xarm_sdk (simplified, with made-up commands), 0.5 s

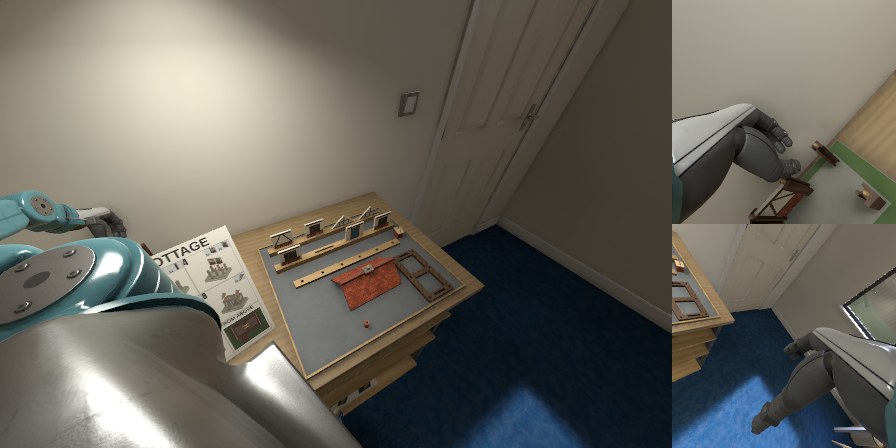R 428 -200 308, 0 0 -100, 100 0 0, 96, tips 15 -12 123, 21 106 124, 4 106 125. L 23 819 158, 4 3 -100, -48 -87 -5, 22, tips 15 -28 124, 21 -65 125, 4 -65 125. Base. Head 43 41. Camera 108 57 618, 55 51 -66, 68 -73 0
right.set_servo_cartesian([428.3, -199.7, 308.5, 180.0, 0.0, 90.0])
right.set_gripper_position(850)
right.move_thumb(15.0, -12.0, 123.1)
right.move_index(21.2, 105.6, 124.3)
right.move_middle(4.0, 106.3, 125.3)
left.set_servo_cartesian([22.6, 818.6, 157.9, -177.3, -1.2, -28.9])
left.set_gripper_position(194)
left.move_thumb(15.2, -28.3, 124.4)
left.move_index(21.0, -65.4, 125.4)
left.move_middle(4.4, -65.1, 124.8)
base.move(0.0, 0.0, 0.0)
head.move(43.0, 41.4)

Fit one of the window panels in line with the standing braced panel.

right.set_servo_cartesian([428.6, -199.8, 308.5, 180.0, 0.0, 90.0])
left.set_servo_cartesian([136.3, 766.8, 158.6, -178.1, -1.3, -33.4])
left.set_gripper_position(199)
left.move_thumb(15.2, -28.8, 124.3)
left.move_index(20.9, -64.9, 125.4)
left.move_middle(4.4, -65.3, 124.8)
head.move(42.9, 41.4)
